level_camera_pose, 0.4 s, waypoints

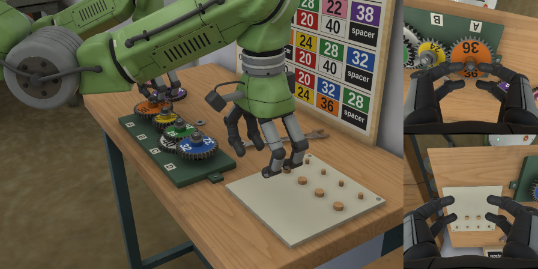R 72 360 579, 0 100 0, -47 0 88, 55, tips 19 -35 136, 18 36 135, -18 35 135, -18 -35 135. L -132 404 958, 0 100 0, -59 0 81, 21, tips 18 18 131, 18 -19 131, -18 -18 130, -18 18 130. Base. Camera 466, -3 47 88, 100 7 0
R518590395500600500453500588055t500500500i500500500m500500500r500500500 L467601490500600500441500581021t500500500i500500500m500500500r500500500 B500500500

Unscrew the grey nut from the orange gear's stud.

Rt500499500i500501501 L468601486500600500531500595021r500501500
